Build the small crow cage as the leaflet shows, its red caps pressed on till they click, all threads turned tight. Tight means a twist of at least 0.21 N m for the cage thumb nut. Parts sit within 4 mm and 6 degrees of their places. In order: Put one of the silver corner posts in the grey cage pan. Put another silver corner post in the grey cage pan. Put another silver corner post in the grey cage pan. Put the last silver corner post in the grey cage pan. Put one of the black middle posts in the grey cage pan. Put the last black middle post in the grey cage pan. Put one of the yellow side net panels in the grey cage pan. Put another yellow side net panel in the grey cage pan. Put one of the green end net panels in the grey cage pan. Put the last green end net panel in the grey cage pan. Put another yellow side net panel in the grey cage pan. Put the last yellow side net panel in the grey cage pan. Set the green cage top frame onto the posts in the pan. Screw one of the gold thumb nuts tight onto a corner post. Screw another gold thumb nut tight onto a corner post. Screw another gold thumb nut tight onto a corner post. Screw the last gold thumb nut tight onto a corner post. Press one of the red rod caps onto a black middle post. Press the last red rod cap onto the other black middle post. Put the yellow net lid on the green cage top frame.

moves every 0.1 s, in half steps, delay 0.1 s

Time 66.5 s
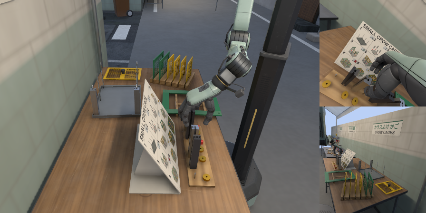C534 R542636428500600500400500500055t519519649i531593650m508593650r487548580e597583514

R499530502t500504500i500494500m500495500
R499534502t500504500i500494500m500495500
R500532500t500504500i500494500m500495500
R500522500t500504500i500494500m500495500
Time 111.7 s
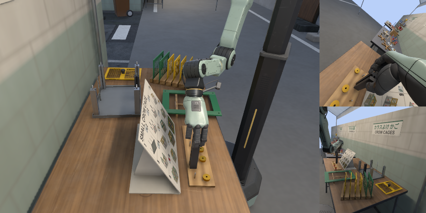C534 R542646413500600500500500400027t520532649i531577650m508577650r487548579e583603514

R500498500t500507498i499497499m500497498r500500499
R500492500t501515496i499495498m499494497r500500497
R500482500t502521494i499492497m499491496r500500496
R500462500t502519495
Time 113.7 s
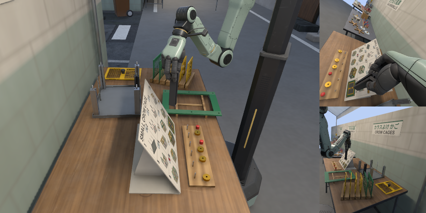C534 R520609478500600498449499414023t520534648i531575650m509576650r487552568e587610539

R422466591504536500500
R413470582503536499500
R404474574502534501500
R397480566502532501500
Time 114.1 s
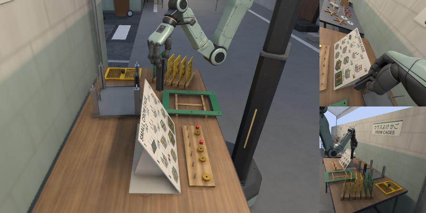C534 R504602498500600499428500431023t520534648i531575650m509576650r487552568e577608541

R389484560502532501500
R384486555502530501500
R384488551502530501500
R384490551501528503500
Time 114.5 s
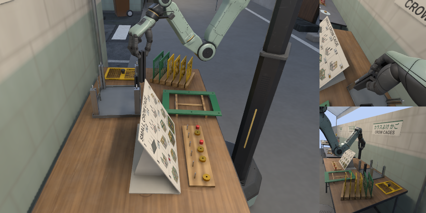C534 R481598512501600499414501449023t520534648i531575650m509576650r487552568e563602543

R384488551501528503500
R385488553501526503500
R383490552501524503500
R383492552501524503500
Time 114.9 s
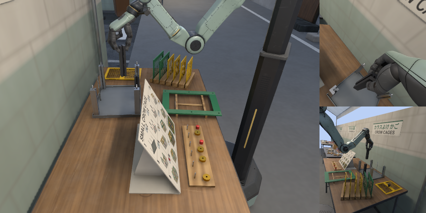C534 R456596523501600499405501468023t520534648i531575650m509576650r487552568e547593545

R386490552501522503500
R392492548503520504500
R404496542502520505500
R426504533500516504500
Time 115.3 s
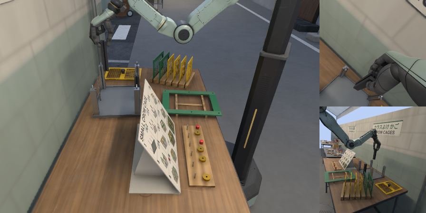C534 R431595533502600500401502483023t520534648i531575650m509576650r487552568e533581547

R452510521501510503500
R476510513
R493508505
R500506500
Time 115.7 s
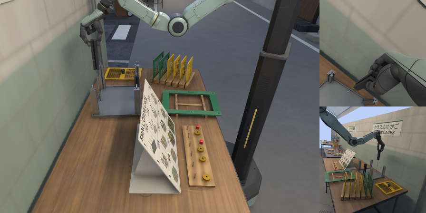C534 R419596539501600500400501491023t520534648i531575650m509576650r487552568e527574548

hold
R500500500499500502500
hold
Rt503519495m499490496
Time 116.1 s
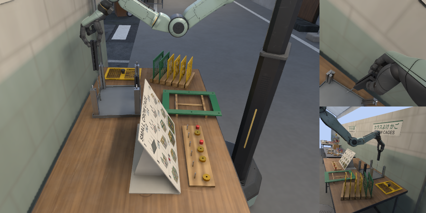C534 R419597539500600500400500491023t520534648i531575650m509576650r487552568e528575549

hold
R500498500
hold
hold
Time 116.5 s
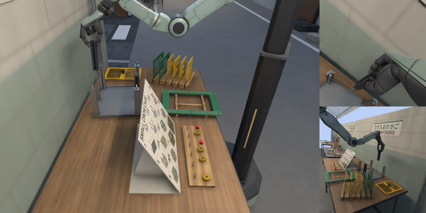C534 R419597539500600500400500492023t521534649i531576650m508575650r487552568e528575549

R502502501
R504508502
R504512502
R502514501
R500516500
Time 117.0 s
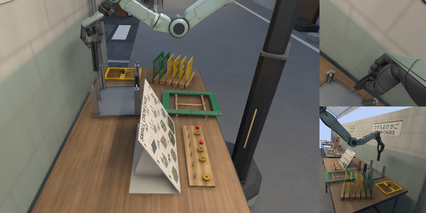C534 R420599539500600500400500492023t521534649i531576650m508575650r487552568e528576549

R500516500
R501516498
R500514500
R500514500
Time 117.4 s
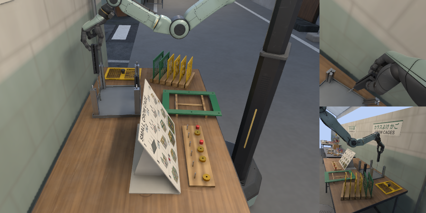C534 R420603539500600500400500491023t521534649i531576650m508575650r487552568e529577549

R502512501
R502508501
hold
hold
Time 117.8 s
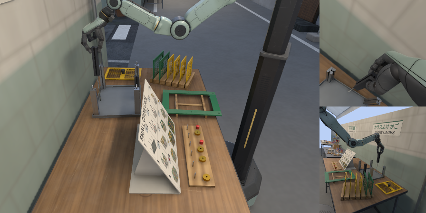C534 R420605539500600500400500491023t521534649i531576650m508575650r487552568e530578549

hold
R498506499501502498500
R496514498
R495530497502500496500
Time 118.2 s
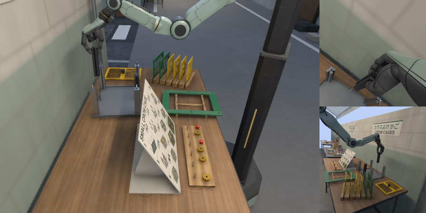C534 R420607539501600500400501492023t521534649i531576650m508575650r487552568e530578549

R495546497502500496500
R496558498
R500562500
R502566501
